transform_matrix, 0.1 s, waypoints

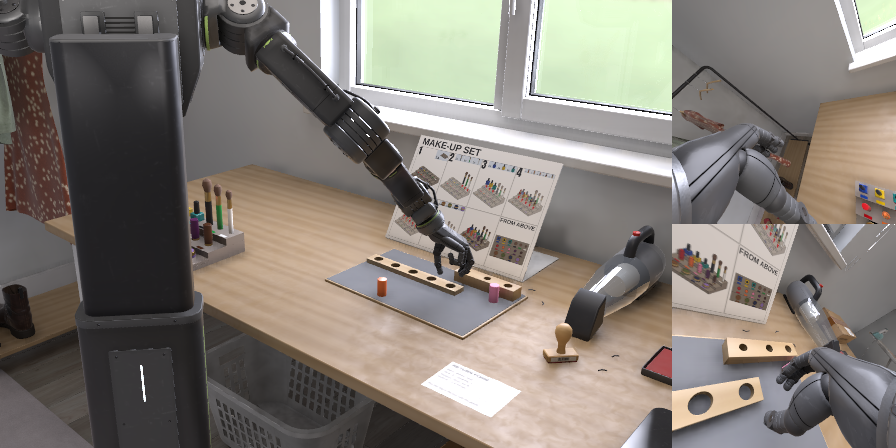R 86 -663 833, -1 1 -100, -19 -98 -1, 33, tips 13 16 105, 20 62 105, 6 62 105, -8 34 55, -18 33 50. L 546 31 1351, 0 0 -100, -100 0 0, 81, tips 13 10 103, 18 -89 104, 3 -90 105, -11 -90 102, -24 -88 86. Base. Camera -1330 -223 1511, 92 -12 -36, -13 -99 0
right matrix: 0.982 -0.186 -0.006 0.086 -0.186 -0.982 0.011 -0.663 -0.008 -0.010 -1.000 0.833; gripper: 0.033; thumb: 0.013 0.016 0.105; index: 0.020 0.062 0.105; middle: 0.006 0.062 0.105; ring: -0.008 0.034 0.055; little: -0.018 0.033 0.050
left matrix: -0.001 -1.000 -0.002 0.546 -1.000 0.001 0.001 0.031 -0.001 0.002 -1.000 1.351; gripper: 0.081; thumb: 0.013 0.010 0.103; index: 0.018 -0.089 0.104; middle: 0.003 -0.090 0.105; ring: -0.011 -0.090 0.102; little: -0.024 -0.088 0.086
base: 0.000 0.000 0.000

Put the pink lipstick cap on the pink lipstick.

right matrix: 0.955 -0.297 -0.007 0.060 -0.297 -0.955 0.004 -0.731 -0.008 -0.002 -1.000 0.832; thumb: 0.013 0.017 0.105; little: -0.018 0.033 0.049
left matrix: 0.000 -1.000 -0.001 0.546 -1.000 0.000 0.001 0.032 -0.001 0.001 -1.000 1.351
base: 0.000 0.001 0.000
